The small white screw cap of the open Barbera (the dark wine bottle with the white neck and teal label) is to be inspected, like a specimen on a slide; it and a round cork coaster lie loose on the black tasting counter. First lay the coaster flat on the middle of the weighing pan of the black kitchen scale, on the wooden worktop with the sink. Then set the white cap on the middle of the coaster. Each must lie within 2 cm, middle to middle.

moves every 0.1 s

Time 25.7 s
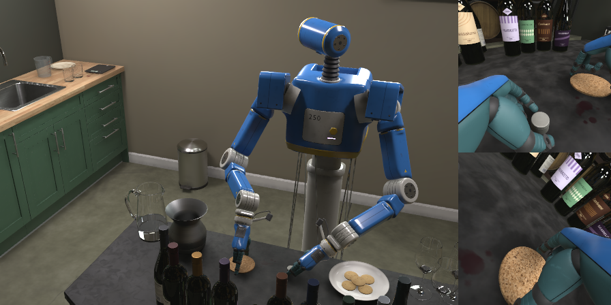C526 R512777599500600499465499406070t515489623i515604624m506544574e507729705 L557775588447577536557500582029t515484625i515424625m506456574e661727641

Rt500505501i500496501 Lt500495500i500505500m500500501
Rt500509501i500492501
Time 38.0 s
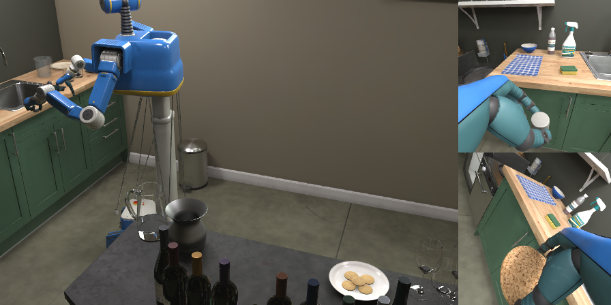C526 R245742965498600499402498479067t515491623i515602624m506544572e335721999 L231734881492576564599500513016t515475624i515432625m506456572e333719806

B556443446
B555444447
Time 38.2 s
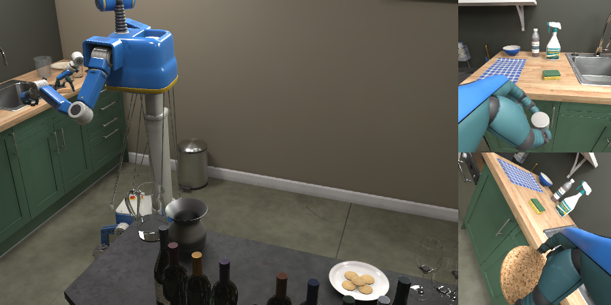C526 R241743982499600499401499485067t515491623i515602624m506544572e332721999 L221734899496576564600500507016t515475624i515432625m506456572e315719822

B556445447
B555445448
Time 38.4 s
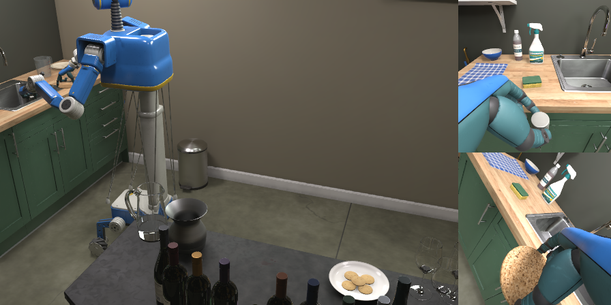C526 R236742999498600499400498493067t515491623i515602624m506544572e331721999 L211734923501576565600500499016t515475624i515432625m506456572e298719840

B553447449
B552448450
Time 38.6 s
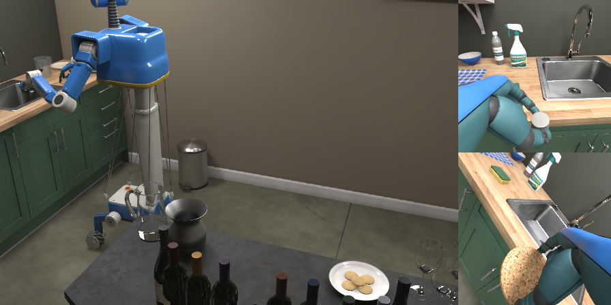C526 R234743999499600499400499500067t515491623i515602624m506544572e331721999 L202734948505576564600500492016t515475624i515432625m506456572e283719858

B552449451
B551449452
